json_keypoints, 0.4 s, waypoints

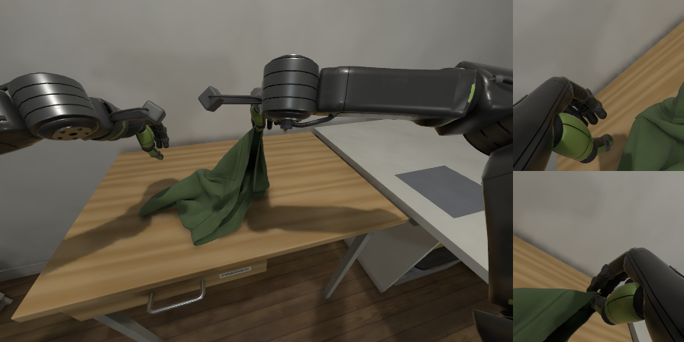R 521 -59 1027, 45 0 -89, 89 0 45, 0, tips 16 45 122, 23 54 125, 5 54 124, -12 49 122, -28 51 109. L 518 187 982, 30 -4 -95, -95 4 -30, 21, tips 15 -29 124, 21 -65 125, 4 -65 125, -13 -66 121, -28 -67 110. Base. Head -6 38. Camera 108 -9 1211, 79 -9 -61, -11 -99 0
{"right": {"points": [466.7, -59.7, 1133.7, 511.8, -59.3, 1022.1, 529.7, -59.3, 1031.1], "thumb": [15.6, 45.3, 121.8], "index": [23.3, 54.2, 125.1], "middle": [4.5, 54.2, 124.2], "ring": [-12.2, 49.4, 121.8], "little": [-27.9, 51.3, 109.1]}, "left": {"points": [481.9, 192.2, 1095.9, 498.4, 187.9, 975.3, 537.7, 186.2, 987.9], "thumb": [15.0, -28.5, 124.4], "index": [21.3, -64.7, 125.1], "middle": [3.9, -65.0, 125.4], "ring": [-12.5, -65.6, 121.4], "little": [-28.0, -67.2, 109.6]}, "base": [0.0, 0.0, 0.000], "head": [-0.107, 0.655]}

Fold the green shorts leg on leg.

{"right": {"points": [467.2, -58.6, 1164.3, 518.3, -58.1, 1055.3, 535.6, -58.2, 1065.2], "thumb": [18.9, 67.7, 109.9], "index": [20.1, 38.6, 117.9], "middle": [4.8, 47.8, 121.3], "ring": [-12.2, 49.3, 121.8], "little": [-27.8, 51.2, 109.1]}, "left": {"points": [482.1, 222.1, 1104.0, 490.7, 205.4, 982.6, 540.9, 204.5, 997.6], "thumb": [14.8, -22.0, 124.4], "index": [21.3, -71.7, 125.1], "middle": [3.9, -71.9, 125.4], "ring": [-12.6, -72.4, 121.4], "little": [-27.0, -74.1, 109.5]}}
